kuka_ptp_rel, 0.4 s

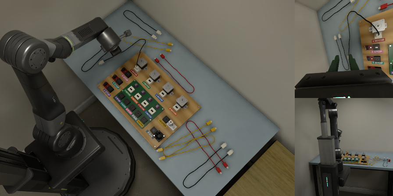R joints -19 27 94 32 44 7, 509 184 186, 18 45 -87, -9 -88 -47, 30. Torso joints 431. Base. Camera 230 -498 1237, 20 32 -93, 74 -67 -7

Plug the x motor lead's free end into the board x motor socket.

PTP_REL {A1 -3.19, A2 12.28, A3 -14.92, A4 -2.93, A5 25.11, A6 10.29}
